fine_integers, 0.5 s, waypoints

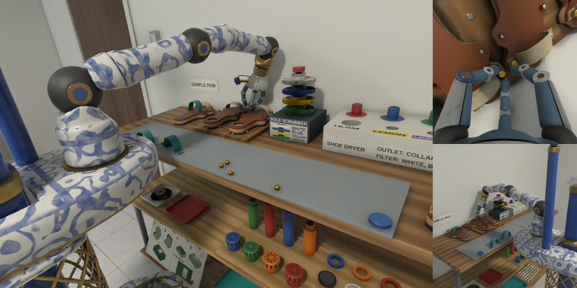R 712 -18 72, 3 40 -92, 86 45 22, 25, tips 0 -20 146, 17 11 147, -18 11 147. Base. Camera -159 -640 370, 66 64 -40, 66 -74 -10
71210,-1817,7184,-14566,-25196,-5475,2488,0,-2036,14625,1746,1056,14712,-1761,1061,14704,0,0,0

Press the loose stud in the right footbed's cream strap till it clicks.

71190,-1797,6582,-14563,-25210,-5462,2123,0,-1836,14713,1503,871,14707,-1525,904,14693,-4,-3,0
